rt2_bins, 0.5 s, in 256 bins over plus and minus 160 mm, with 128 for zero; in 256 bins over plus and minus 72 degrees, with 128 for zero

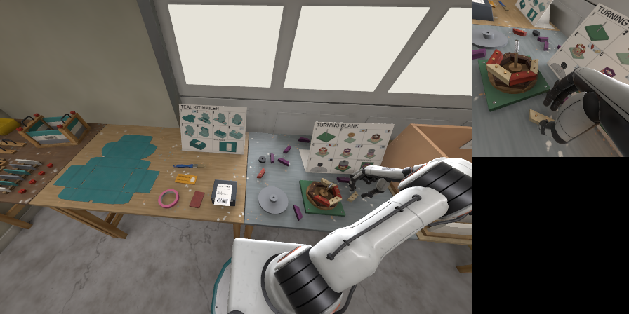R 477 -430 64, -19 18 -97, 76 65 -3, 33, tips 21 39 176, 34 93 177, 9 93 177, -14 57 94, -30 55 85. Base. Camera 19 161 799, 65 6 -76, 9 -100 0

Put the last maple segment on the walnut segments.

0 126 124 100 127 128 128 193 128 128 128 128 128 128 128 128 128 128 128 128 128 128 128 128 128 128
